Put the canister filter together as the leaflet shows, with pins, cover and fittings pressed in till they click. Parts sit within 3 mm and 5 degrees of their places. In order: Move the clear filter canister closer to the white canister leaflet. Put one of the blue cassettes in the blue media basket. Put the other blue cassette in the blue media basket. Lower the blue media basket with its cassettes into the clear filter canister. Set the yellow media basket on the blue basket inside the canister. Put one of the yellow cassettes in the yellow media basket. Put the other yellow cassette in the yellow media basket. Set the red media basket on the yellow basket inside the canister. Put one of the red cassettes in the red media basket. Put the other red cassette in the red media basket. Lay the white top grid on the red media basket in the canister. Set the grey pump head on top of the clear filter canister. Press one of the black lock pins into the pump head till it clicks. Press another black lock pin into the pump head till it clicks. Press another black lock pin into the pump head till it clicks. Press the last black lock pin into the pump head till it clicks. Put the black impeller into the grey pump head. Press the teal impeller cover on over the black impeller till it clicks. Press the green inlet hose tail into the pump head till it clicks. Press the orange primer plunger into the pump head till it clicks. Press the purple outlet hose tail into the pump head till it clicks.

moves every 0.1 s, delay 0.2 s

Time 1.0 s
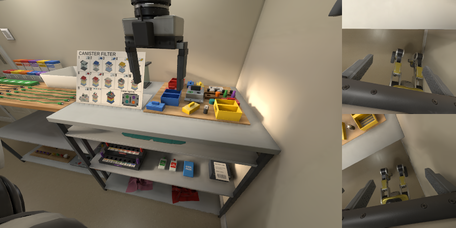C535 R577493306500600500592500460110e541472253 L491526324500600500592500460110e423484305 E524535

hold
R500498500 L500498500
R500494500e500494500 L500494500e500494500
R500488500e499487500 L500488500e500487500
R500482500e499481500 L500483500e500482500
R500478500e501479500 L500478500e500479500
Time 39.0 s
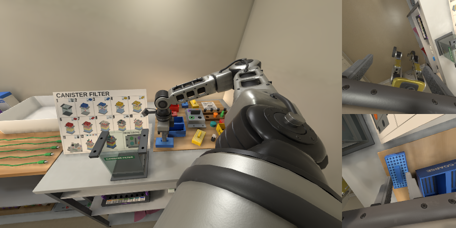C538 R492613349500600500500500600030e560532348 L409524243500600500558500581110e413483172 E446538

R500505500
R500502500
hold
hold
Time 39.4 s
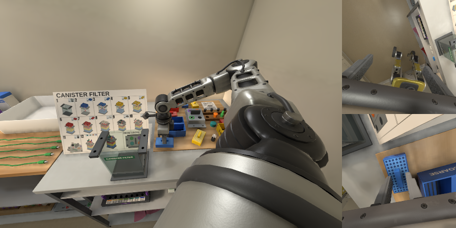C538 R492616349500600500500500600030e558532348 L409524243500600500558500581110e413483172 E446538

R500500500500500500470
hold
hold
hold
R500496500
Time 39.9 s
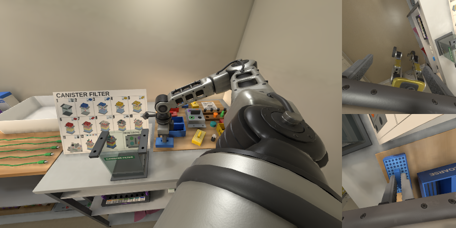C538 R492616349500600500500500600011e558532348 L409524243500600500558500581110e413483172 E446538

R500490500
R502479501
R505465503500499500500
R512461512500498500500
R522468524500497499500
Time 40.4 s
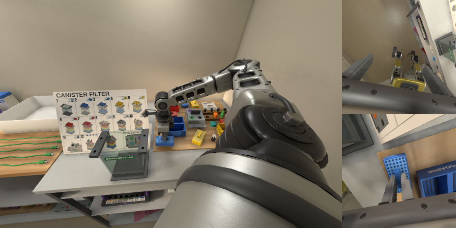C538 R493609350500600500500500600011e563532347 L409524243500600500558500581110e413483172 E446538

R528480534500497499500
R529494538500497500500
R522504531500497500500
R513510518
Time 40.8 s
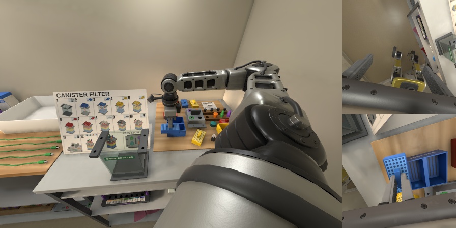C538 R502597361500600500496500600011e572534341 L409524243500600500558500581110e413483172 E446538

R505509508
R502505503
hold
hold
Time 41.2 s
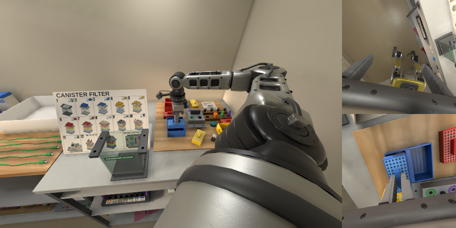C538 R507600368500600500493500600011e573534341 L409524243500600500558500581110e413483172 E446538

hold
R499501499
R498504499
R499508500
R500510500
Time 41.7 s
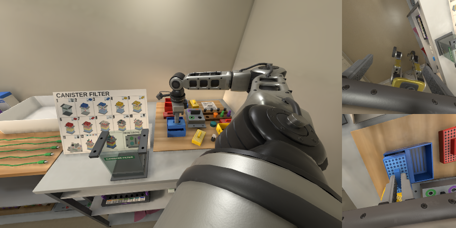C538 R507601368500600500493500600011e573534341 L409524243500600500558500581110e413483172 E446538

R500512500
R500516500
R500520500
R500522500
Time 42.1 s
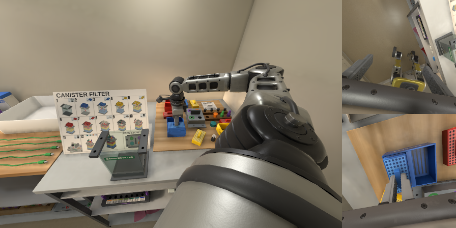C538 R507607368500600500494500600011e572534342 L409524243500600500558500581110e413483172 E446538

R500518500
R500512500
hold
R500501500
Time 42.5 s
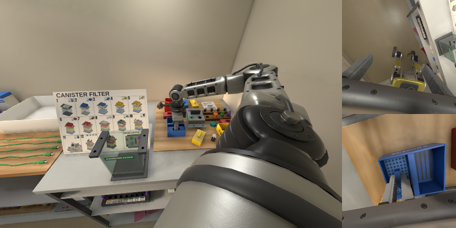C538 R507615368500600500494500600011e570534343 L409524243500600500558500581110e413483172 E446538

hold
hold
R500500500500500500511
hold
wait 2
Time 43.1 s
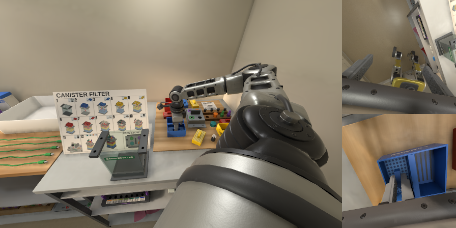C538 R507615368500600500493500600022e570534343 L409524243500600500558500581110e413483172 E446538

R500497500
R500490500
R500478503500502501500
R501465508500507502500
R503458517500514504500
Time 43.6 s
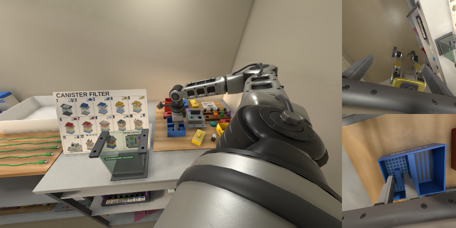C538 R507612368500600500494500600022e571534342 L409524243500600500558500581110e413483172 E446538

R505457527500522506500
R507460536501527507508
R509465544502528508500
R510473549503529508500
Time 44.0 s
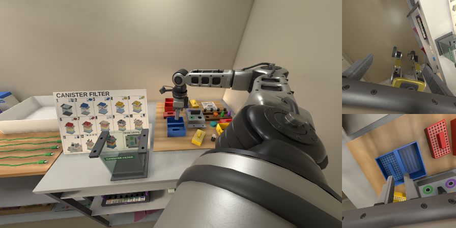C538 R509594378492600502520500598022e575534340 L409524243500600500558500581110e413483172 E446538

R512483553504529507500
R512494556505528506500
R513504556506528506500
R514513556507528505500
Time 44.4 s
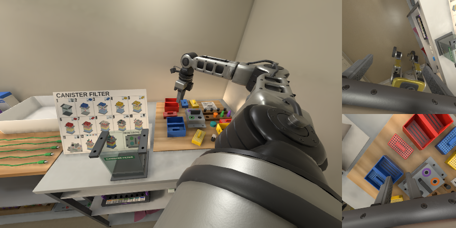C538 R514583400483598511560501580030e571533342 L409524243500600500558500581110e413483172 E446538

R515520554508528504500e480494511 Le500500499
R514526552508528503500
R514529551509529503500
R514534543508526502500
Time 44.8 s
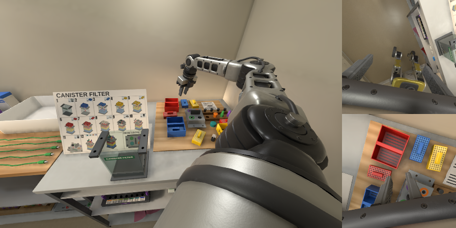C538 R520589424484595527588501548030e562530347 L409524243500600500558500581110e413483172 E446538

R512535535508522501500
R508531524506516500500
R504523513503509500500
R501514506502504500500
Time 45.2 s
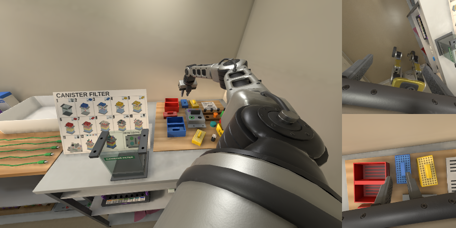C538 R525603441494591542599500513030e547535352 L409524243500600500558500581110e413483172 E446538

hold
R500502500
hold
hold
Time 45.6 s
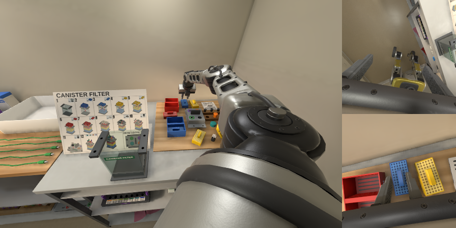C538 R526608444497590544600500507030e544538352 L409524243500600500558500581110e413483172 E446538

R500503500
R500506500
R500511500
R500514500
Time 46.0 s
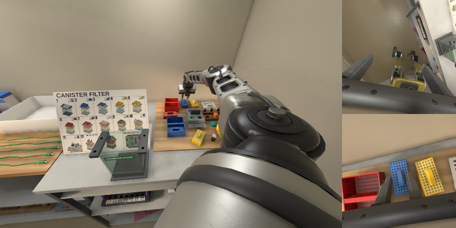C538 R526609444497590544600500507030e543539352 L409524243500600500558500581110e413483172 E446538

R500512499499500500500
R501508500499501500470
R500504500
hold
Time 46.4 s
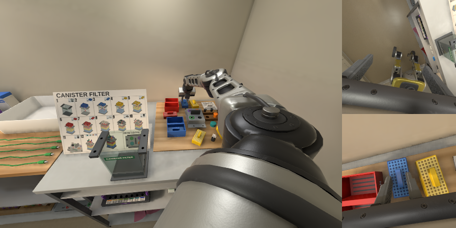C538 R526614443497590543600500507029e540542352 L409524243500600500558500581110e413483172 E446538

hold
R501500500
R501495500
R500487499500498499500
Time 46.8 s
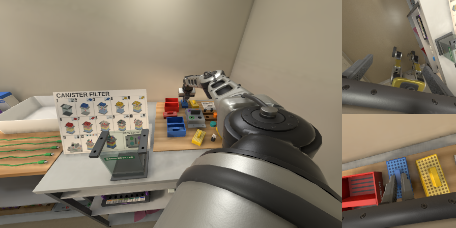C538 R526615443497590543600500506011e540542352 L409525243500600500558500581110e413483172 E446538

R497475496500493500500
R496465492500487500500
R494460485500480500500
R491459477500475501500
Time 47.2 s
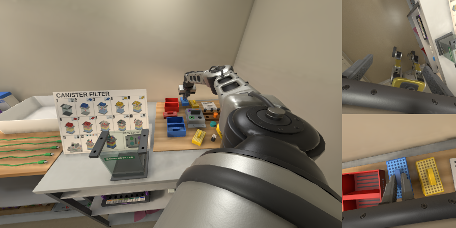C538 R525605442493590543599500517011e549536351 L409525243500600500558500581110e413483172 E446538

R488461470500473501500
R486464465500472500500
R485469460500472500500
R485474457499471500500
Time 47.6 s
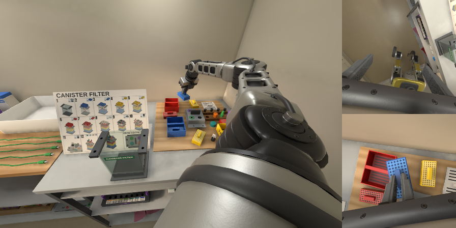C538 R520587429477590537584500554011e566532345 L409524243500600500558500581110e413483172 E446538

R484480454499471500500
R483488451499472500500e519510486 Le500500500
R483499449499472500500e516512487
R484510450499471500500
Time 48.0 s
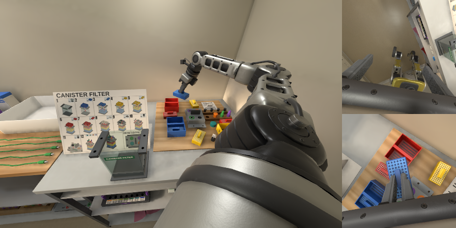C538 R514578409464590524554499584011e577535338 L409524243500600500558500581110e413483172 E446538

R486523455499471500500
R488532462499472500500
R492536472499476500500
R495535481499481500500
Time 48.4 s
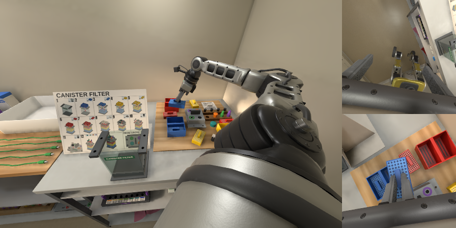C538 R507587390457590507514499599011e581538334 L409524243500600500558500581110e413483172 E446538

R497527490499488500500
R499517496500494500500
R500508499
hold
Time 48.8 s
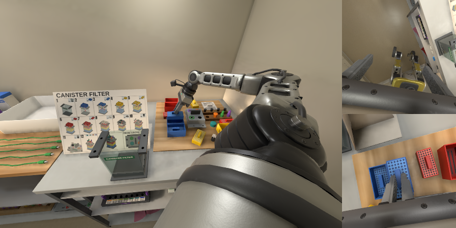C538 R506599384457590497494500600011e580537335 L409524243500600500558500581110e413483172 E446538

hold
R500502500
R500504500
R500507500
R500510500
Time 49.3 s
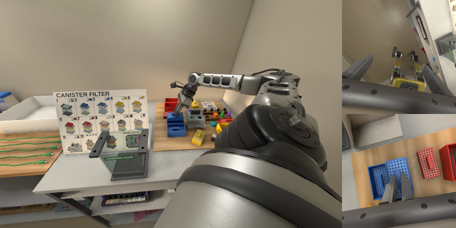C538 R506600384457590497494500600011e580537335 L409524243500600500558500581110e413483172 E446538

R500513500
R501516500
R500520500
R500522500
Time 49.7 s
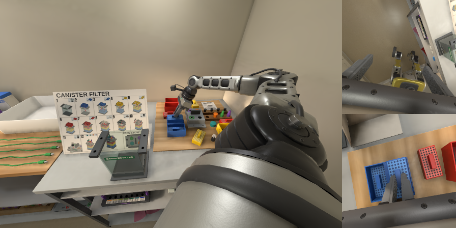C538 R506605384457590497494500600011e579537336 L409524243500600500558500581110e413483172 E446538

R500518501
R500512500
hold
R500501500
